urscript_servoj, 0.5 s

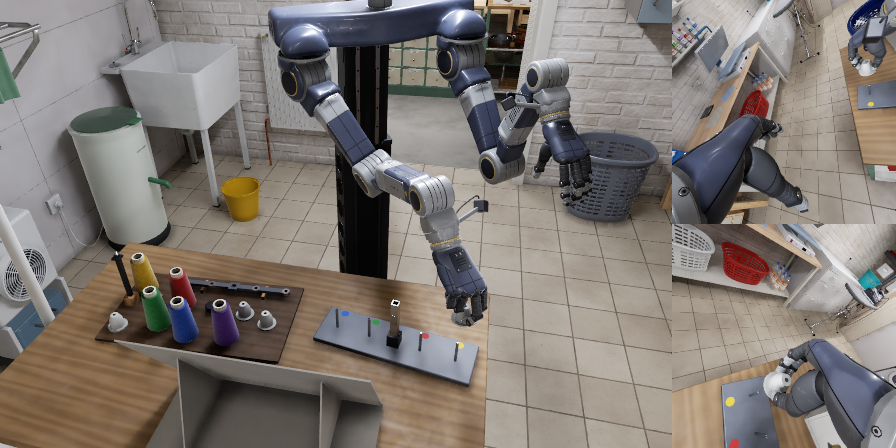R joints -27 56 27 55 -19 -69 -7, 685 -45 1030, 0 0 -100, 98 19 0, 23, tips 15 27 124, 24 65 126, 6 65 125, -10 43 56, -22 42 51. L joints 13 46 -7 107 10 -115 1, 514 235 1163, 0 0 -100, -100 0 0, 96, tips 15 12 123, 21 -106 124, 4 -106 125, -13 -107 122, -28 -104 102. Torso joints 700. Base. Camera 1337 -452 1756, -80 19 -57, 26 96 -4
servoj([-0.4666, 0.9778, 0.4693, 0.9533, -0.3261, -1.2090, -0.1233]) # right
rq_move(194) # right
set_thumb([0.015, 0.027, 0.124]) # right
set_index([0.024, 0.065, 0.126]) # right
set_middle([0.006, 0.065, 0.125]) # right
set_ring([-0.010, 0.043, 0.056]) # right
set_little([-0.022, 0.042, 0.051]) # right
servoj([0.2212, 0.7990, -0.1228, 1.8745, 0.1683, -2.0155, 0.0183]) # left
rq_move(0) # left
set_thumb([0.015, 0.012, 0.123]) # left
set_index([0.021, -0.106, 0.124]) # left
set_middle([0.004, -0.106, 0.125]) # left
set_ring([-0.013, -0.107, 0.122]) # left
set_little([-0.028, -0.104, 0.102]) # left
set_torso([0.700])
set_base([0.000, 0.000, 0.0000])

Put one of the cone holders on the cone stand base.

servoj([-0.4685, 0.9025, 0.5098, 0.8811, -0.3093, -1.0564, -0.1327]) # right
rq_move(233) # right
set_thumb([0.017, 0.038, 0.122]) # right
set_index([0.023, 0.058, 0.124]) # right
set_middle([0.006, 0.061, 0.123]) # right
set_ring([-0.010, 0.044, 0.056]) # right
set_little([-0.021, 0.042, 0.051]) # right
servoj([0.2213, 0.7972, -0.1228, 1.8747, 0.1683, -2.0141, 0.0180]) # left
set_base([0.000, 0.000, 0.0001])
